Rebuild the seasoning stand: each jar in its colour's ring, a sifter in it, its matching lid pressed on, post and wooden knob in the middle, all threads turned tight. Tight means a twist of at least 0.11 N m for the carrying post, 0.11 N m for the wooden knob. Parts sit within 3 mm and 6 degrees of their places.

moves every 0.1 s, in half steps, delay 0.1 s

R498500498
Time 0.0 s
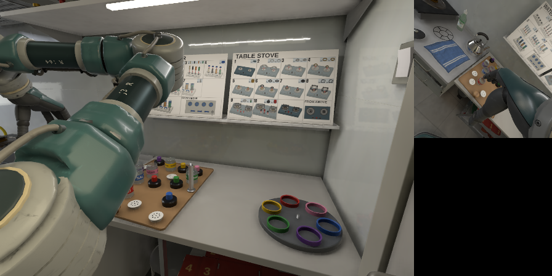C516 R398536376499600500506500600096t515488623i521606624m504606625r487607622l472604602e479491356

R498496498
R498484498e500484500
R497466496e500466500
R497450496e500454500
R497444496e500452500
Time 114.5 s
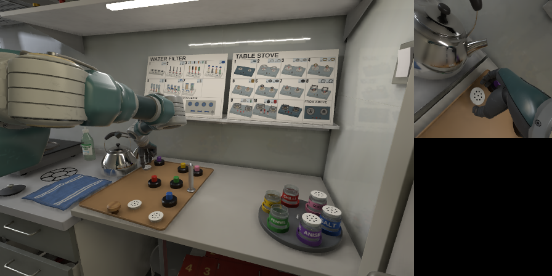C516 R426601493500600499506501600058t515510625i523583626m506584626r490540566l478539559e474524407

hold
R500514498t500504500i501497500m500495500
R500526500
R500526500t500504500i500496500m500494500
R498514500t500504500i500495500m500494500
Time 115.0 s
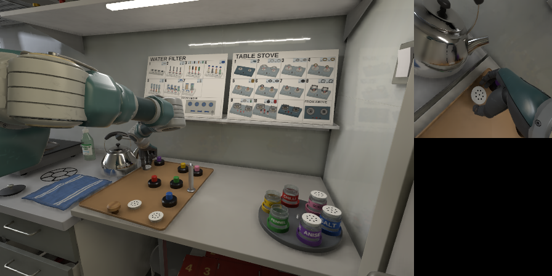C516 R426604493500600499506501600052t515513625i524580626m506579626r490540566l478539559e473525407

R498506498t500504500i500494500m500494500
Rt500504500i500494500m500494500
Rt500499499i500493499m500499499
Rt500501499i500498499m500498499
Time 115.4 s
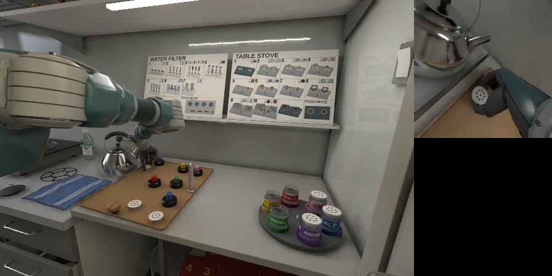C516 R426605493500600500506500600044t515515625i524574626m506574626r490540566l478539559e472527407

Rt500507499i500497499m500497499r500500499l501500499
R498498498t501511499m500496499r500500497l501500497
R500490498
R505480495r500500497l500500497
R525462484t500508499i499496499r500500497
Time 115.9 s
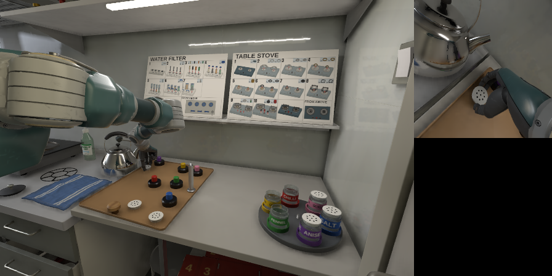C516 R426605493500600499506501600042t515516624i524573625m506573625r490540563l479540557e473526407

R551452473m500496499r500500497l500500498e559464481
R578454461500504500500e579462467
R594468454500506500500i499496500r500501498l500501498e583470458
R599480448500508500500e585480447
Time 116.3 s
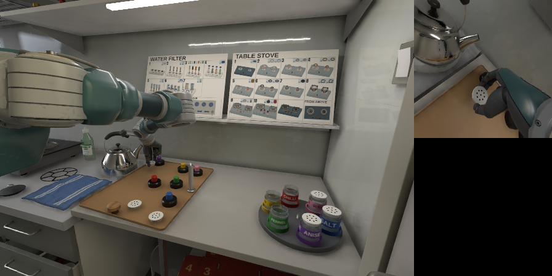C516 R438596487500600500508500600042t515516624i524573625m506573625r490540560l479540554e488519400

R601484448500506500500e580482442
R599488448498506500500r499501499l500501499e575484437
R602488450500506500500e570482434
R601490448500508500500
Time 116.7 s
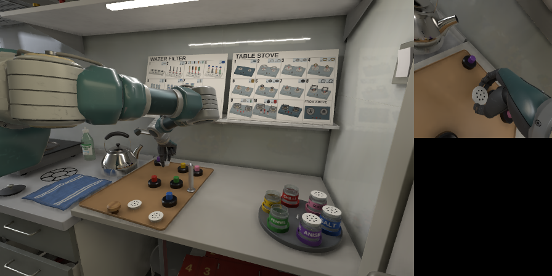C516 R456594478500600500512500599042t515516624i524573626m506573625r490541559l478541553e500516391

R601488448500508500500
R600488450498508500500
R602488450498508500500e547480431
R601488448500508498500
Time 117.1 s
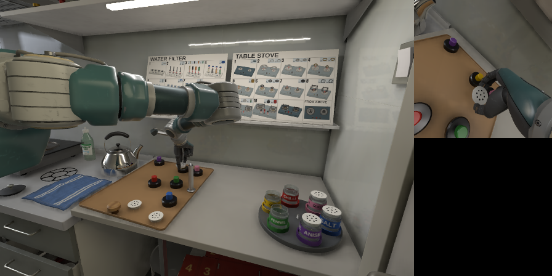C516 R479591467499600500518500598042t515516624i524573626m506573625r490541558l478541552e515513372

R601486448500506498500
R599488446500506500500
R601488448500508500500
R599488446500508500500e524488430
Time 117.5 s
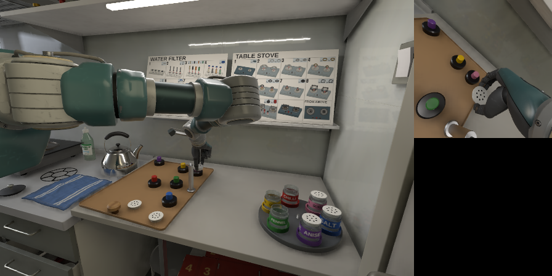C516 R500589456500600500523500597042t515516624i524573626m506573625r490541558l478541552e522510357

R599488446500508500500e519486435
R599488444500508500500e517486433
R601488444500508498500e513488436
R599488444500506498500
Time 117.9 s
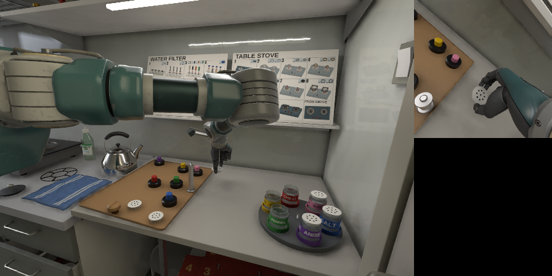C516 R518587446500600500528500596042t515516624i524573626m506573625r490541558l478541552e525508346

R599486444500506500500
R598488442500508500500
R598488442500508500500
R596488443500508500500
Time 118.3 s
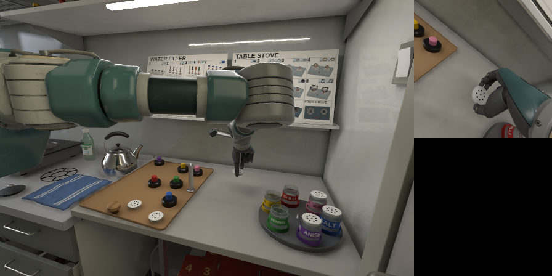C516 R541585433500600500533500594042t515516624i524573626m506573625r490541558l478541552e526507332

R597488445500508498500
R598488442500508498500
R598488442500506498500
R596492443500506500500
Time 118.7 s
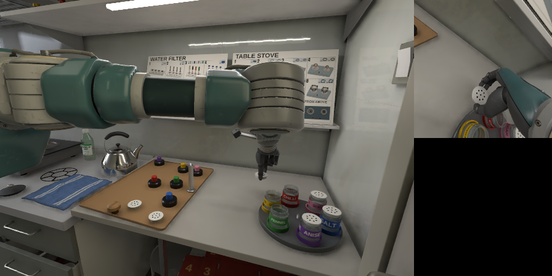C516 R559583424500600500537500593042t515516624i524573626m506573625r490541558l478541552e526507326

R591496448e500500500
R569506459
R544512474
R516512486500500498500
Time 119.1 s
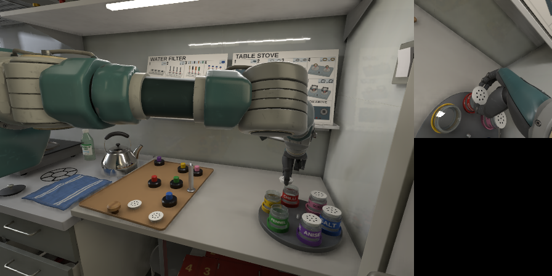C516 R577583413499600500540500592042t515516624i524573626m506573625r490541558l478541552e526508325

R503502495
hold
hold
hold
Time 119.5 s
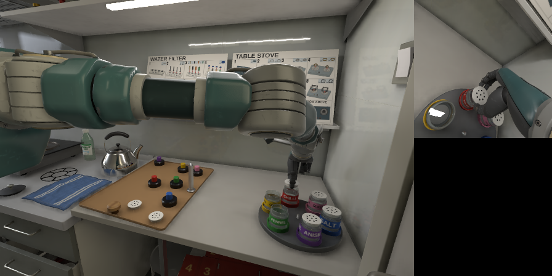C516 R580584412500600500540500592042t515516624i524573626m506573625r490541558l478541552e526508326

hold
Rt501508499m500495498r500501499
R493496497
hold
hold
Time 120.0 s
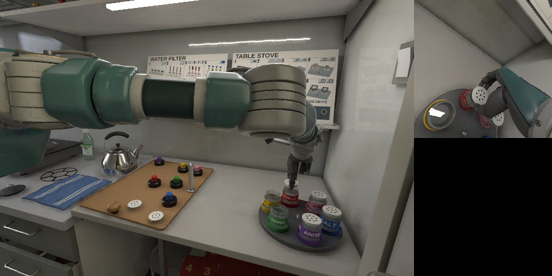C516 R580584411500600500540500592042t515516624i524573626m506572625r490542557l478541552e526508325

hold
R498504500489500506500
R501508504480500512500
R501510506484500512500
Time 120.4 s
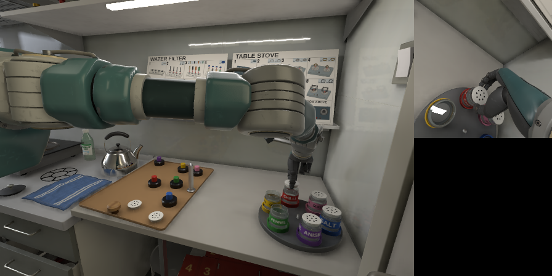C516 R580585411496600494540507591042t516516624i524573626m506572624r490542557l478541552e526509330

R498510502
R497506496502500500500
R498500498507500496500
R495500497513500493500
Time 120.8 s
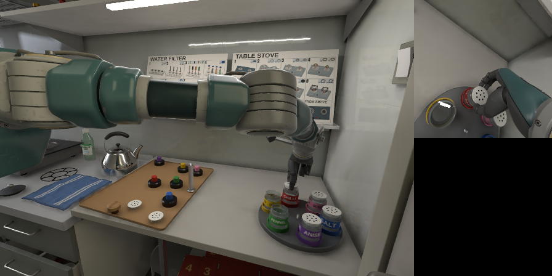C516 R581587412494600493539509591042t516516624i524573626m506572624r490542557l478541552e526510332

R493502495519500492500
R494500493515502493500
R495500497
hold
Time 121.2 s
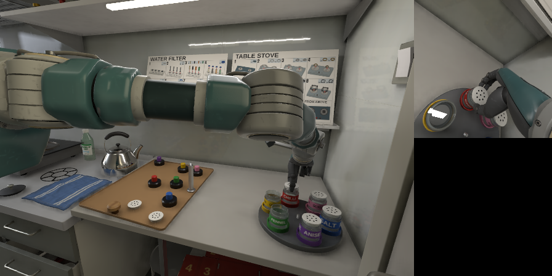C516 R581587412499600502540499591042t515516624i524573626m506572624r490542557l478541552e526510327

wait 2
R496496499t500504500i500498500m500498500
Rt501500500i500499500m500499500
R496494499t500499500i500501500m500501500
R496492499t500499500i500502500m500502500
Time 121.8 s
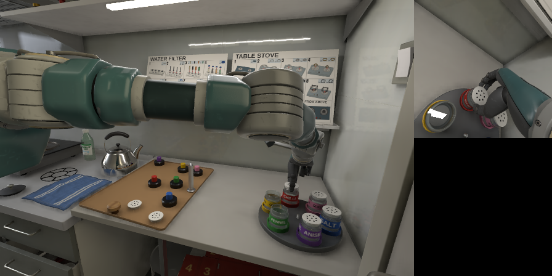C516 R581587412499600502540499591044t515514624i524573626m506573625r490542557l478541552e526510327

R496478499498500498500t500498500i500503500m500503500
R493466497497500496500t500497500i500503500m500503500
R490466490t500494500i500509500m500508500r500499502l500500502
R485480479t500497500r500499504l500500503
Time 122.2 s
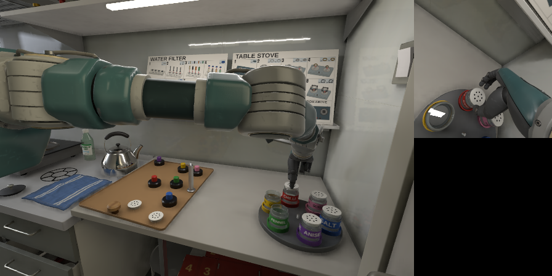C516 R580583412500600500540500592050t515512624i524577626m506577625r490542557l478541552e526509326

R480492461t500499500l501498505
R475500450t500501500m500502500l500499503
R479508459r500500502
R487514478r500500502l500500502
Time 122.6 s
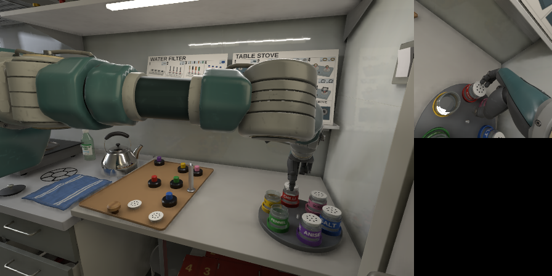C516 R577582404500600500540500591059t515510624i524584626m506583625r490541561l478540557e525507318

R492522493r500500502
R495524497r500500502
R498522498r500500502
R495524497m500501501l501499501
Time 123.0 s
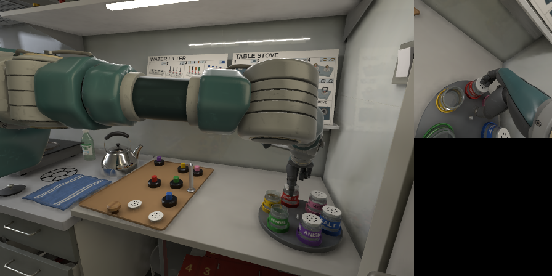C516 R576586403500600501540499591058t515510624i524584626m506583625r490541564l478540559e525508316

R497520496r500499501
Rr500499501
hold
hold
